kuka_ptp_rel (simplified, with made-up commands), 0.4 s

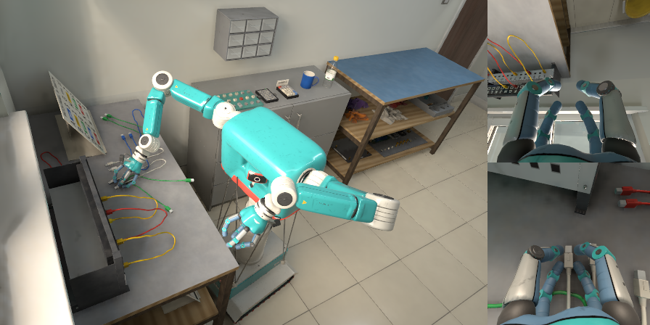R joints 85 87 -105 121 24 -36 -136, 534 -362 22, 73 9 -68, -39 -76 -52, 25, tips 0 -19 123, 20 0 123, 0 19 124, -19 0 124. L joints 150 90 -118 114 111 -62 -16, 479 292 324, 54 -21 -82, -31 85 -42, 36, tips 0 25 123, 25 0 123, 0 -25 123, -25 0 123. Torso joints 293. Base. Camera 944 706 1164, -56 -51 -66, -76 64 14

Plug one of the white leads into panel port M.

R: PTP_REL {A1 -0.98, A2 -0.23, A3 0.18, A4 -0.22, A5 -1.25, A6 0.13, A7 0.81}
R: GRIP(14.6)
R: SET_thumb({thumb_x 0.0, thumb_y 6.0, thumb_z 0.0})
R: SET_index({index_x -6.1, index_y 0.0, index_z 0.2})
R: SET_middle({middle_x 0.0, middle_y 0.9, middle_z -0.7})
R: SET_ring({ring_x -0.8, ring_y 0.0, ring_z -0.7})
L: PTP_REL {A1 -0.02, A2 -0.08, A3 0.01, A4 -0.04, A5 0.01, A6 0.01, A7 0.02}
L: GRIP(36.8)
